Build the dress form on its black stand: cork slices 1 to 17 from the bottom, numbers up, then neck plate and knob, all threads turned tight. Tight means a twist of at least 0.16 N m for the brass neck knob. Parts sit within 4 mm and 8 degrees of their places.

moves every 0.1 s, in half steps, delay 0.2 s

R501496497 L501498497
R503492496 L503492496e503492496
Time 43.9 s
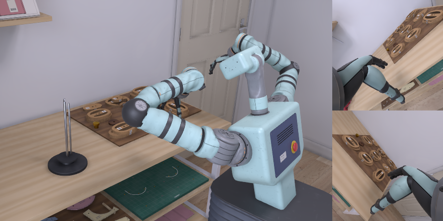C525 R576650682500600500422500563081t513490603i518589604m503590605e659640683 L517663595500600500578500437080t513510603i518411604m503410605e488630522

R504480495501500502500e504480495 L504480495e513466486
R506464494e507462492 L504464495501500502500e521446479
R506450494e503454494 L506452494e522440478
R504446495e496456497 L504448495503500501500e520442482
R501448497e496454497 L501448497e519444485
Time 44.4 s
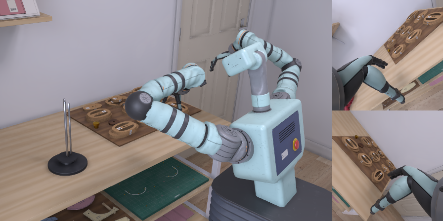C525 R577645681500600500422499563081t513490603i518589604m503590605e661635682 L518657594499600500578500437080t513510603i518411604m503410605e491622520

R499456498e500454496 L499454498500500500500e517448489
R499458498e502456495 L499460498e514452492
R499460498e502456495 L500460500e514452492
R501458497e502458495 L501458497e514454492
R501462497e500462496 L501462497e510460494
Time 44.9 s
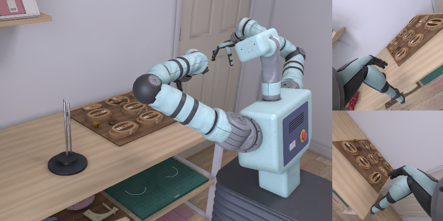C525 R577632681500600500422500563081t513490603i518589604m503590605e662622680 L518644594499600500578501437080t513510603i518411604m503410605e497606515

R500460500e500460496 L499460498e510458494
R500456500e500456496 L499458498e512454493
R499458498e500456496 L501458497e512452493
R499458498e500456496 L502458499e511454496
R499460498e499456494 L500460500499500498500e511454496
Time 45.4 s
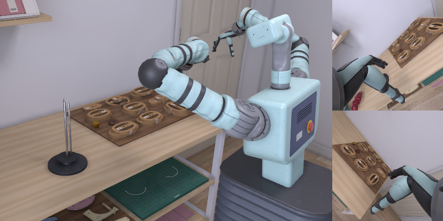C525 R577621681500600500422500563081t513490603i518589604m503590605e662609678 L518634594499600501578501437080t513510603i518411604m503410605e501593513

R497468499e500460496 L497468499e510460497
R497478499e501468497 L497478499e506468499
R500490500e499482498 Le503484501
R499498498499500498500e498498501 L502498499
L499500498
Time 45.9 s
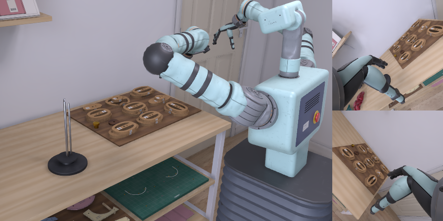C525 R576613682500600500422500563081t513490603i518589604m503590605e663598676 L517626595500600500578500437080t513510603i518411604m503410605e504581511

hold
R503494496
R504494495501500502500
B501500505
B504500514
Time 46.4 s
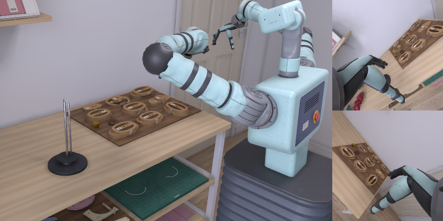C525 R576614682501600500422501563081t513490603i518589604m503590605e663598676 L517626595500600500578500437080t513510603i518411604m503410605e504581511

B506500524
B509500534
B511500543
B514501551
L503496496 B515501559
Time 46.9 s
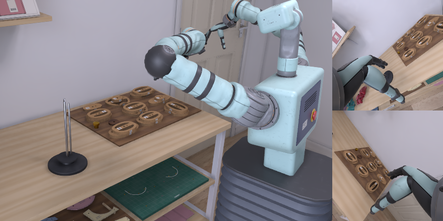C525 R563614680500600500417500556081t513490603i518589604m503590605e652598681 L511626588500600500583500444080t513510603i518411604m503410605e504581505

B517501566
B518501571
B519501574
B520501577
B521502579
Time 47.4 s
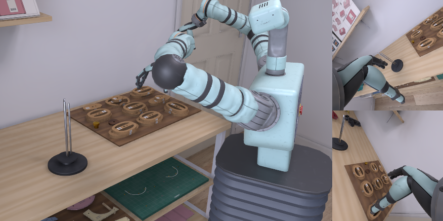C525 R525614667500600500406500534081t513490603i518589604m503590605e614598689 L498626565500600500594500466080t513510603i518411604m503410605e511581484

B521502580
B520501579
B520501576
B519501572
B517501567
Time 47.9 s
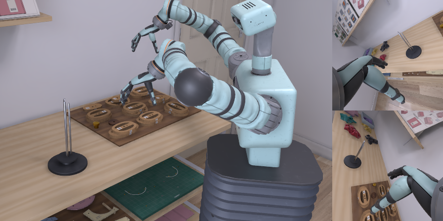C525 R485614639500600500400500504081t513490603i518589604m503590605e564598687 L489626534500600500600500495080t513510603i518411604m503410605e526581461

B516501561
B514501554
B512501546
B510500537
B508500528
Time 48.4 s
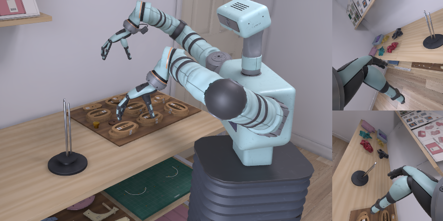C525 R460614610500600500402500481081t513490603i518589604m503590605e524597674 L489626508500600500598500519080t513510603i518411604m503410605e543581445

B505500519
hold
hold
hold
hold
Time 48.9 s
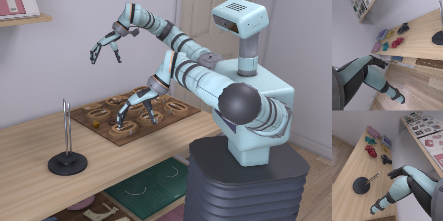C525 R454614599500600500404500473081t513490603i518589604m503590605e510597666 L490626500500600500597500526080t513510603i518411604m503410605e550581440

hold
hold
hold
Re482524492
Re472546490
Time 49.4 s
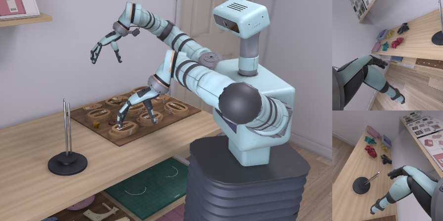C525 R454614599500600500404500474081t513490603i518589604m503590605e510598666 L490626500500600500597500526080t513510603i518411604m503410605e550581441

Re466552484
Re465554478 Le497502502
Re466552476
Re470546475
hold
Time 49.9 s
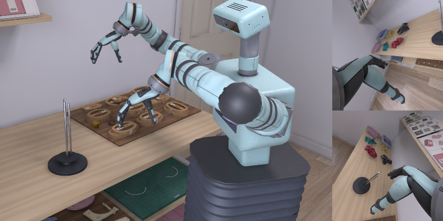C525 R454614599500600500404500474081t513490603i518589604m503590605e503608664 L490626500500600500597500526080t513510603i518411604m503410605e550581441

hold
R505498504
R508514523500506500500t500506501i500494501m500494500
R510532547497512499500t500511501i500489501m500488500e533528534
R514546570496516500500t500508501i500494501m500489500e552542549
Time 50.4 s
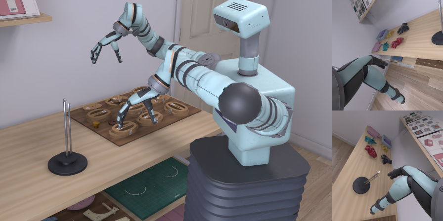C525 R454614600500600500403500474081t513490603i518589604m503589605e500614661 L490626500500600500597500526080t513510603i518411604m503410605e550581441

R514554584496520500500t500505500i500496500m500495500e564548554
R516558587495520498500t500502500e567554547
R516560587496520497500t500509501i500493500m500498500e564564537
R516558587497522499500t500501500i500498500m500499500e559574524
R515560585497522499500t500506500i500497500m500497500e556582515
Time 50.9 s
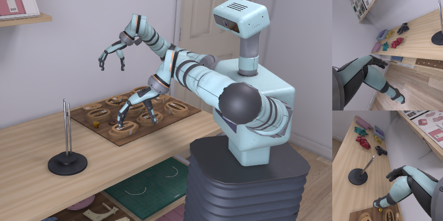C525 R458629621500600494400500491066t513500605i518578606m503578605e515625674 L490626501500600500597500526080t513510603i518411604m503410605e550581440

R514560586497522499500t500497499i500502500m500499500e557582507
R515560588496522500500m500501500e554582498
R517560589496522500500m500501500e553580489
R516560587497522499500e549576482
R515560585497522499500e541570475
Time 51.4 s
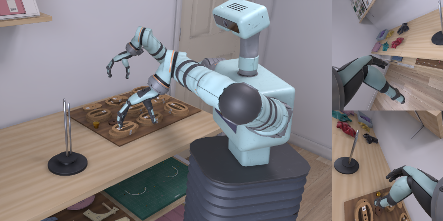C525 R461646645498599489401499511062t513502604i518577606m503577605e532648677 L490626500500600500597500526080t513510603i518411604m503410605e550581440

R515560585496520500500e538568470
R515560585497520502500e532562466
R515560585497522502500e526554465
R515562585497522502500e521546468
R514562586497522502500e516536471
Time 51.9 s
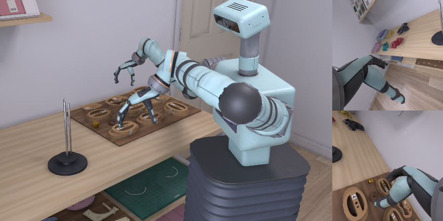C525 R465663669495599485405500531064t513501604i518577606m503577605e544667671 L490626500500600500597500526080t513510603i518411604m503410605e550581441

R514562586497522502500e510530474
R515560585497520502500e507524476
R514560584497520502500
R513560584497522504500
R513560584497522504500
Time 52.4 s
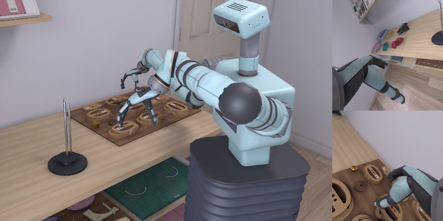C525 R469680694490598482413500549064t513501604i518577606m503577605e549676664 L490626501500600500597500526080t513510603i518411604m503410605e549581441

R513560582497520504500
R512558580497520504500
R511554574499518503500
R509542557499512503500
R505530543501506502500
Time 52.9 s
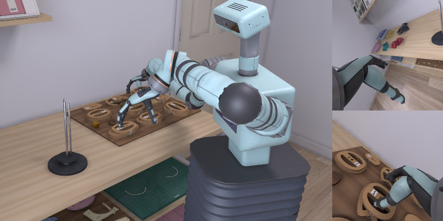C525 R473697717484597481424500565064t513501604i518577606m503577605e549676663 L490626501500600500597500526080t513510603i518411604m503410605e550581441

R505524534500504500500
R505520529
R503512517
hold
hold
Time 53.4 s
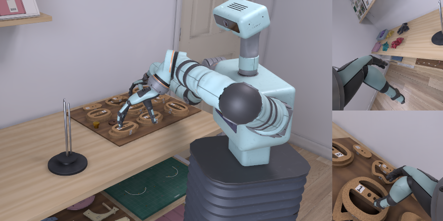C525 R474705729483597481427501569064t513501604i518577606m503577605e546672666 L490626500500600500597500526080t513510603i518411604m503410605e550581440

hold
hold
hold
R503492496
hold
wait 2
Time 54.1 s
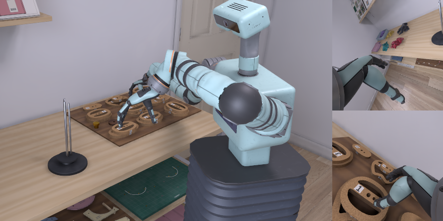C525 R474705729483597481427501569064t513501604i518577606m503577605e546672666 L490626501500600500597500526080t513510603i518411604m503410605e550581440

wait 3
R503518498501500502500
R507538496
R505536497
R503526498t500503500i500499500m500498500
R503520496t500504501i500499500m500499500
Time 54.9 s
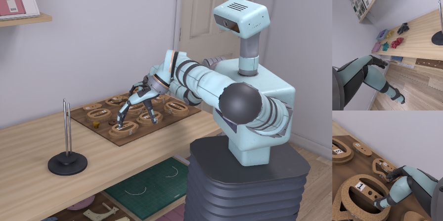C525 R475710728482597481427500569064t513501604i518577606m503577605e547673665 L490626500500600500597500526080t513510603i518411604m503410605e550581440

R503516498t500510500i500496500m500497500
R502506499t500501500i500501500m500499500
Rt500505500i500498500m500498500
Rt500496500i500499500m500499500
Rt500502500i500499500m500497500
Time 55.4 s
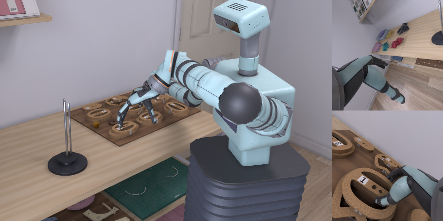C525 R475716728482597481427500569056t513507605i518575606m504575605e546674664 L490626500500600500597500526080t513510603i518411604m503410605e550581440

R503496498t500499500i500501500m500495500
Rm500495500
Rt500499500m500498500
R502496499t500508500i500496500
Rt501517499i500490500m500497499
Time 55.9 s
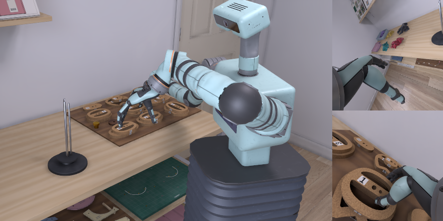C525 R475716728482597481427500569055t513506605i518576606m504571605e546674664 L490626500500600500597500526080t513510603i518411604m503410605e550581440

Rt501523497i500487500m500494499
Rt501520497m500492499
Rt501520496i499486499m500490498
Rt501520497
hold
Ri500487499m500491499
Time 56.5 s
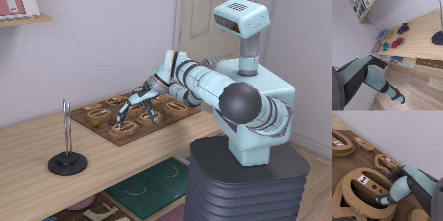C525 R475716728482597481427500569050t513510605i518574606m503571605e546674664 L490626501500600500597500526080t513510603i518411604m503410605e550581440

hold
R502492499
R502470499
R502446495e498498501
R494436476e499506494
R483436457
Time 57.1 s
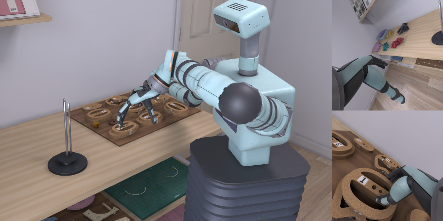C525 R475713728482597481427500569050t513509605i518573605m503570605e547674665 L490626501500600500597500526080t513510603i518411604m503410605e550581440

R474438437
R468440422498500501500
R465440416
R464442415
R464440415
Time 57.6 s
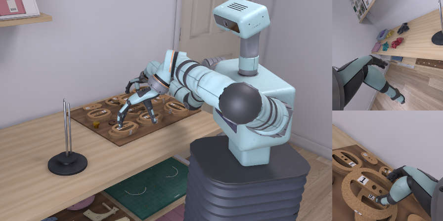C525 R469697715482597482428499569050t513509605i518573605m503570605e546677661 L490626500500600500597500526080t513510603i518411604m503410605e550581440

R466440414498500501500
R465442412e459506475
R464442415e450502473
R464440415500500500500
R464440415
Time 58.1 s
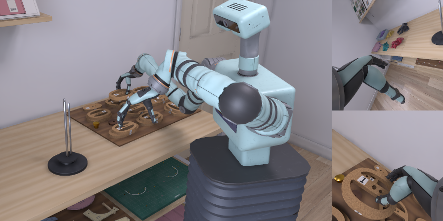C525 R459682692481597482428499569050t513509605i518573605m503570605e539680655 L490626501500600500597500526080t513510603i518411604m503410605e549581441

R464442415
R467442416
R467440416498500501500
R465440416
R465440416
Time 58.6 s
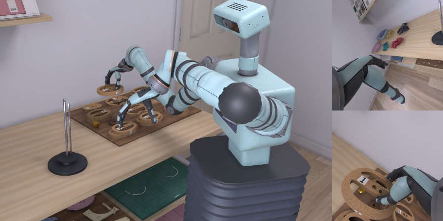C525 R449667669481597482428499570050t513509605i518573605m503570605e524678648 L490626500500600500597500526080t513510603i518411604m503410605e549581441

R467440416500500500500
R467442416
R467442416
R467444416
R466448414
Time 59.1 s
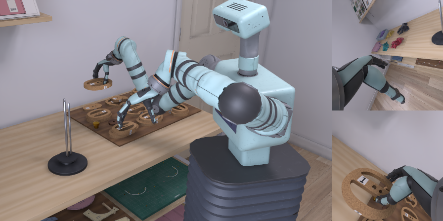C525 R439651646481596482429499570050t513509605i518573605m503570605e504671631 L490626500500600500597500526080t513510603i518411604m503410605e550581441

R464456410e462460427
R463462409e470462425
R462468407
R461476405
R461484405499502503500
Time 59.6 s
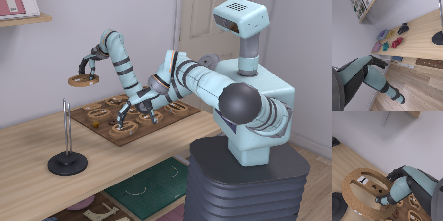C525 R428639622481597482429499570050t513509605i518573605m503570605e492659610 L490626500500600500597500526080t513510603i518411604m503410605e550581441

R463488409
R469492423498500501500
R477494442
R488496470
R498498492
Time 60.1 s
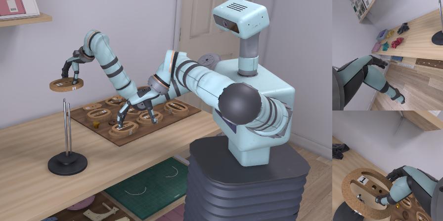C525 R417635597481597483429499571050t513509605i518573605m503570605e488651599 L490626500500600500597500526080t513510603i518411604m503410605e550581441

hold
hold
hold
Rt500521497m501492499
hold
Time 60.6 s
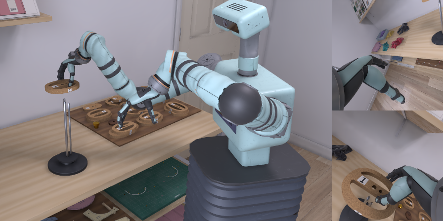C525 R416635593480596482429499571050t513509605i518573605m503570605e488649598 L490626500500600500597500526080t513510603i518411604m503410605e550581441

R504498503
hold
hold
hold
hold
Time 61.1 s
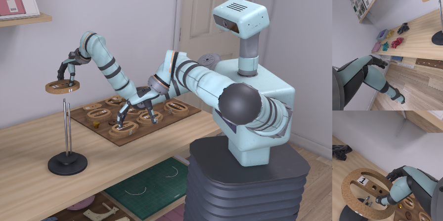C525 R416635593480596482429499571050t512509605i518573605m504571605e488650598 L490626500500600500597500526080t513510603i518411604m503410605e550581441

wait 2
R505518504500502500500t502521497e503512514
R507538505499504498500e510526517
R507540505499504498500
R505536502499504498500
R504528503
R503518501
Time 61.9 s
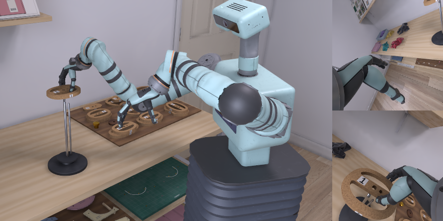C525 R416642594481596482431500572050t512509605i518573605m504571605e490654600 L490626500500600500597500526080t513510603i518411604m503410605e550581441

R504512503
R505512502t503521496
R503512501
R503508501
R503504501
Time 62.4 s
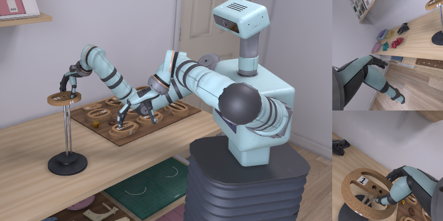C525 R417648594481597482431500573050t512509605i518573605m504571605e492658602 L490626500500600500597500526080t513510603i518411604m503410605e550581441

R502504499
R500504500
R500506500
hold
hold
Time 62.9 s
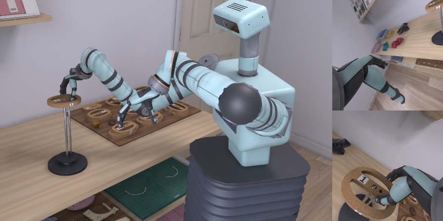C525 R417651594481597482431500573050t513509604i518573605m504570605e493659603 L490626500500600500597500526080t513510603i518411604m503410605e550581441

hold
R501508502502498499500
R501520502504498500500
R500536500
R501552502e516524528
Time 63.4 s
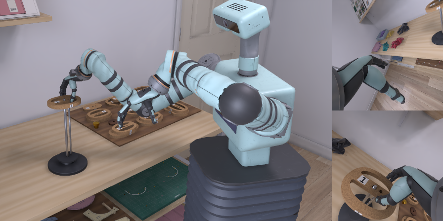C525 R416652594482597482431500572050t513509604i518573605m504570605e493660603 L490626500500600500597500526080t513510603i518411604m503410605e550581441

R501572502e520532537
R501588502e525534537
R501594502
R501594502
R501594502
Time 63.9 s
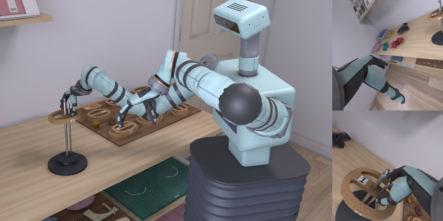C525 R416669594482597484431499572050t513509604i518572605m504570605e498668610 L490626500500600500597500526080t513510603i518411604m503410605e550581441

R501594502
R501594502e518516524
R501590502e514512522
R502576503e510508513
R501558502
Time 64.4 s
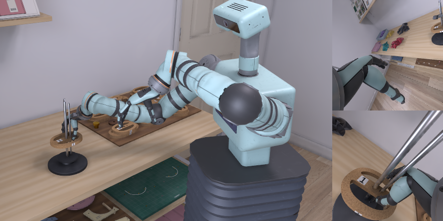C525 R416696594482597484431499572050t513508604i518572605m504570605e505675617 L490626500500600500597500526080t513510603i518411604m503410605e550581441

R501538502
R501522502t501517499i499492500m500495499
R501510502t500506500i500497500m500498500
R501502502t500499500i500501500m500501500
Ri500502500m500502500
